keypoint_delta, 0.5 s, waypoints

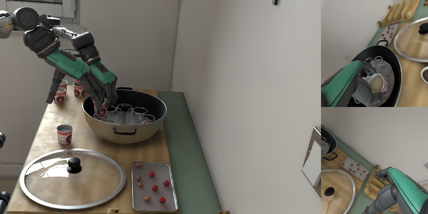R -171 422 912, 0 100 0, 100 0 9, 96, tips 15 -12 123, 21 106 124, 4 106 125, -13 107 122, -28 104 102. L -154 615 1336, -1 100 -1, -87 0 50, 46, tips 15 -15 125, 24 -76 126, 6 -75 125, -10 -41 61, -21 -40 55. Base. Camera 744, 4 42 91, 100 -9 0

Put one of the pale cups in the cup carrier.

R500500500t500500500 L501529500495500502503500497t500501500i500499500m500499500r500500500l500500501 B500500500
